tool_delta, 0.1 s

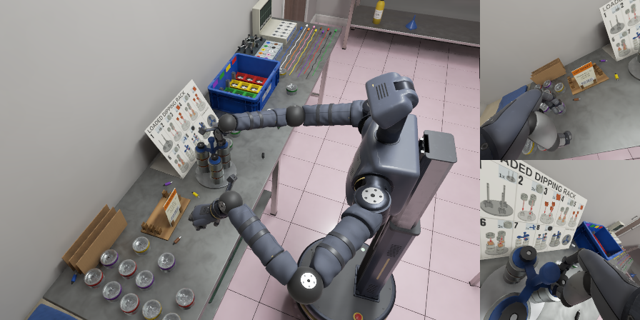R -135 1122 1140, -1 100 0, -32 0 95, 15, tips 17 33 122, 23 56 123, 8 70 125, -10 41 57, -21 40 52. L -155 1056 673, 3 99 10, 98 -1 -20, 42, tips 15 -18 124, 23 -75 125, 6 -76 125, -10 -40 66, -21 -39 59. Base. Camera 1305, -3 74 67, 100 4 0

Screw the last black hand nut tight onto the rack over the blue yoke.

R496500498500500500485t501524491i498490497m497481494r500502499l500501499 L501503498500500500501t500500500i500500500m500500500r500500500l501500499 B500500500
